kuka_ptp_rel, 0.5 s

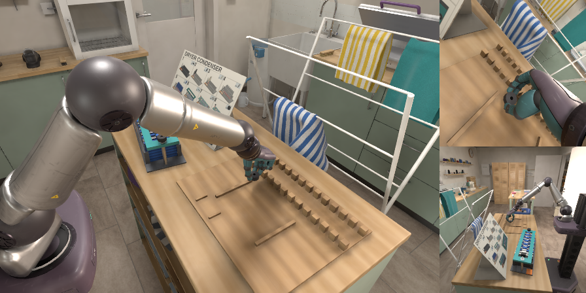R joints 29 42 38 94 -26 18 -6, 633 44 68, 0 0 -100, 92 39 0, 24, tips 15 25 124, 24 63 125, 6 65 125, -10 42 56, -22 41 51. Torso joints 726. Base. Camera 257 -480 639, 35 72 -59, 90 -44 0

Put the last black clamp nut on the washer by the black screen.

PTP_REL {A1 7.69, A2 4.76, A3 17.45, A4 -0.61, A5 -0.45, A6 11.51, A7 -17.34}
GRIP(9.2)
SET_torso({t1 1.0})
